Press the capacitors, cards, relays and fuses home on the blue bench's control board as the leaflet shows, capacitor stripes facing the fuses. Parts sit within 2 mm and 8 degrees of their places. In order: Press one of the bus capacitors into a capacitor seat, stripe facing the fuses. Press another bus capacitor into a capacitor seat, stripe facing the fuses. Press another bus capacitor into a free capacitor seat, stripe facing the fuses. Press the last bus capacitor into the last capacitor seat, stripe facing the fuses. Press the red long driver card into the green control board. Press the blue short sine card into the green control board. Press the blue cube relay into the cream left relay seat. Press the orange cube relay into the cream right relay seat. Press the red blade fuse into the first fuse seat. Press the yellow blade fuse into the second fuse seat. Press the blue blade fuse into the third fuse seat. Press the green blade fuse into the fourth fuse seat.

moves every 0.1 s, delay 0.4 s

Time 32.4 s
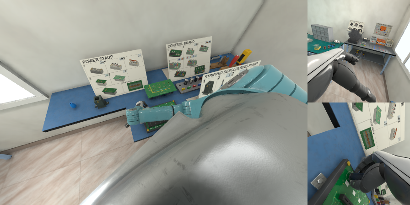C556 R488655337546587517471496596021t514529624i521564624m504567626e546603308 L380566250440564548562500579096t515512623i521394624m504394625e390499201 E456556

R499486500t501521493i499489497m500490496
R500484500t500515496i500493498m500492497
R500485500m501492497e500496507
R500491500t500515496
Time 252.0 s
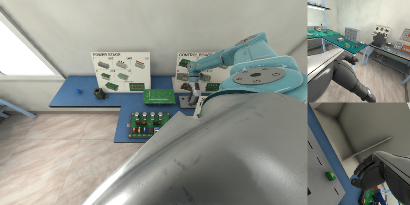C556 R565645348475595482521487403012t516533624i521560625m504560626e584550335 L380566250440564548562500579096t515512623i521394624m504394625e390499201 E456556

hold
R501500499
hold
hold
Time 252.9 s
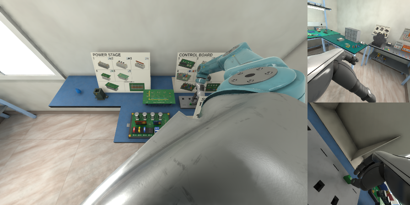C556 R572652353471595487504487401012t516533624i521560625m504560626e579558336 L380566250440564547562500579096t515512623i521394624m504394625e390499201 E456556

hold
R500500501
hold
hold
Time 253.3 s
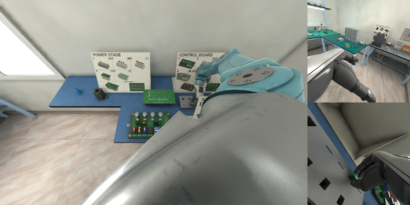C556 R572657353471595486505487401016t515532624i521562625m504562625e575564336 L380566250440564547562500579096t515512623i521394624m504394625e390499201 E456556

Rt500502500i500498500m500497500
Rt500504500i500496500m500495500
Ri500496500m500495500
Rt500504500i500495500m500495500
Rt500503500i500495500m500495500
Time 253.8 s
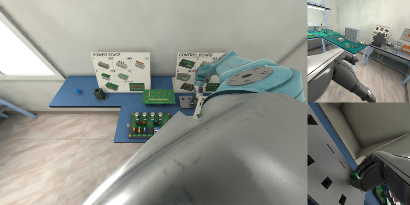C556 R572658353471595486505487401016t515532624i521562625m504563625e574565336 L380566250440564547562500579096t515512623i521394624m504394625e390499201 E456556

Rt500503500i500495500m500495500
Rt500502499i500498499m500499499
Rt500508497i500496498m500498498
Rt501514495i499493497m500497498
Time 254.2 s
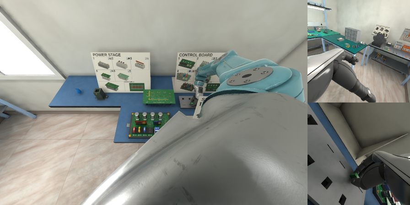C556 R572658353471595486505487401006t516536624i521557625m504557626e574565336 L380566250440564547562500579096t515512623i521394624m504394625e390499201 E456556

Rt501515495i499491497m500496498
R500499499i499491496m500495498
R500496499i500490496
R500492500t502514495
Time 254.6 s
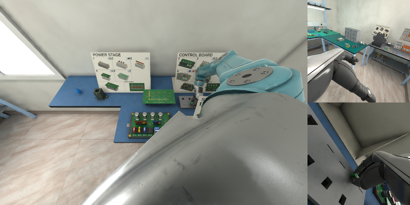C556 R572658353471595486505487401004t515536624i521555625m504555625e574565336 L380566250440564547562500579096t515512623i521394624m504394625e390499201 E456556

R500488500
R500486500
R500485500
R500486500
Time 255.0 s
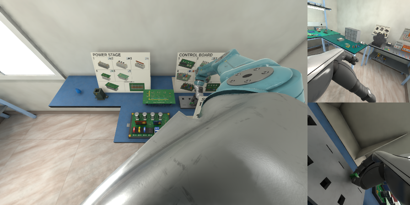C556 R572657353471595486505487401003t515537624i521555625m504555625e575564336 L380566250440564547562500579096t515512623i521394624m504394625e390499201 E456556

R500491500
hold
hold
hold
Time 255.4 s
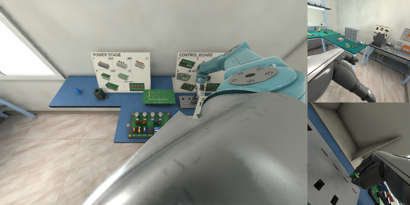C556 R572651353471595487505488401003t515537624i522555625m504555625e579558336 L380566250440564547562500579096t515512623i521394624m504394625e390499201 E456556

R497490498500496500500
R492480495501492500500
R480478488501486500500
R468482480501480500500
R461487476501477500500
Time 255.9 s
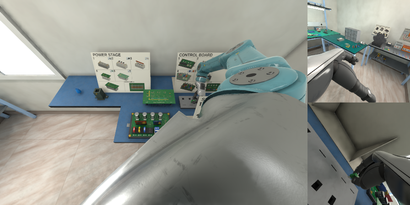C556 R572649353471595486505487401003t515537624i522555625m504555625e581556336 L380566250440564547562500579096t515512623i521394624m504394625e390499201 E456556

R458489474501477500500
R456491473501477500500
R456493472501478501500
R455494472501478501500e478505512
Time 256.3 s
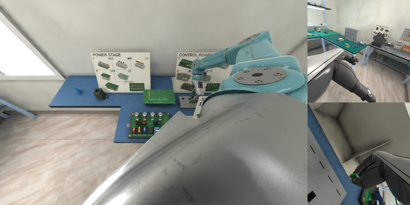C556 R564641348474595482525489404003t515537624i522555625m504555625e586548335 L380566250440564547562500579096t515512623i521394624m504394625e390499201 E456556

R456494472501478501500e471507514
R456495472501478501500e467509514
R456497472501479501500e460512514
R456498472501479501500
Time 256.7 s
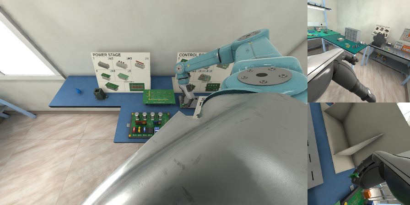C556 R546637336481596477556491418003t515537624i522555625m504555625e583548337 L380566250440564547562500579096t515512623i521394624m504394625e390499201 E456556

R456498472501478501500
R455498471501477501500
R456500471501477502500
R457504472501477502500
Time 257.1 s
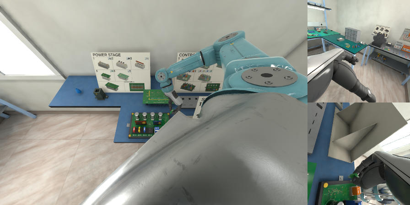C556 R527635324488596474580494440003t515537624i522555625m504555625e568552343 L380566250440564547562500579096t515512623i521394624m504394625e390499201 E456556

R460508474501477502500
R471516481500481501500
R484524490500487501500
R494525496500494501500
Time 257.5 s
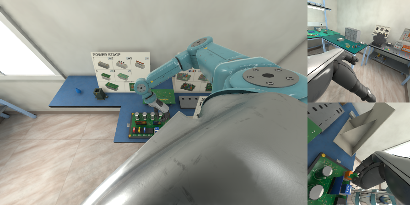C556 R508635312496596474596496471003t515537624i522555625m504555625e545558346 L380566250440564547562500579096t515512623i521394624m504394625e390499201 E456556

R499522499
R500513500
hold
hold
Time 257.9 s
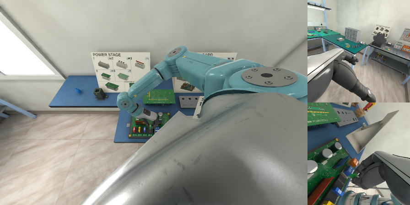C556 R495641304502596474600497498003t515537624i522555625m504555625e525564341 L380566250440564547562500579096t515512623i521394624m504394625e391499201 E456556

hold
R500501501500499499500
R499503501500498498500
R499504500499497498500
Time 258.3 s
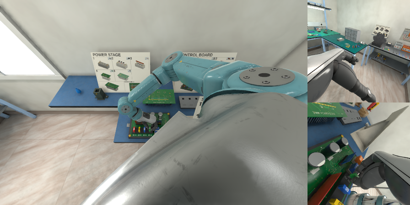C556 R495647303502596474600498500003t515537624i522555625m504555625e524568339 L380566250440564547562500579096t515512623i521394624m504394625e390499201 E456556

R499503500
R500503500499498499500
R500504500
R500505500500500499500
R500505500
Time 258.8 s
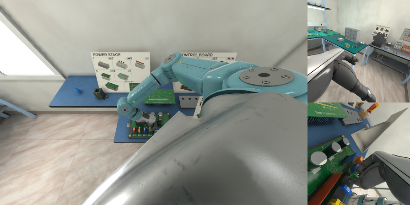C556 R495648303505596473600496502003t515537624i522555625m504555625e522568339 L380566250440564547562500579096t515512623i521394624m504394625e390499201 E456556

Rt502514495m501494497
hold
hold
Rt503522491i498486494m500492496
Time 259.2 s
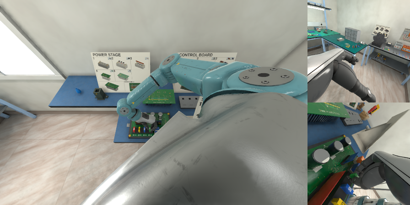C556 R495650303506596473600495504003t515537624i522555625m504555625e521569338 L380566250440564547562500579096t515512623i521394624m504394625e390499201 E456556

R500502500t504527488i498482492m500490495
R500503500
R501505499
R501507499
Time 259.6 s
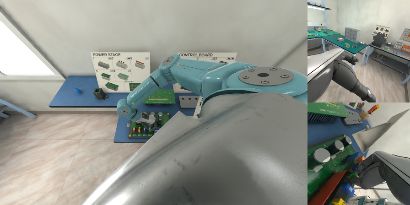C556 R495650303506596473600494504002t516537624i522555625m505555625e521570338 L380566250440564547562500579096t515512623i521394624m504394625e390499201 E456556

R500507500
R500508500
R501509499
R501510499
